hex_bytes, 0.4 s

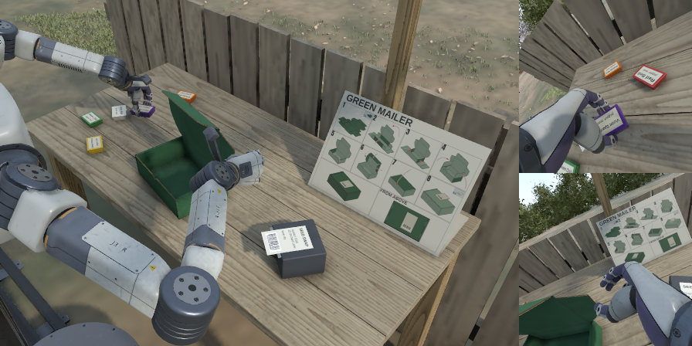R -53 760 969, -23 53 81, 96 0 27, 32, tips 15 23 125, 23 70 125, 6 70 125, -10 40 66, -21 38 59. L -408 882 1413, 0 100 0, -27 0 -96, 45, tips 15 -16 124, 24 -76 126, 6 -76 125, -10 -41 57, -22 -41 52. Base. Camera 956, 0 64 77, 100 1 0

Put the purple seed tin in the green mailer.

800800800800800800AAD80080080080080080080080080080080080080080080093CAB05B37F380E9E4B008008008008008008008008008007F47F37F57FA7F07F1800800800
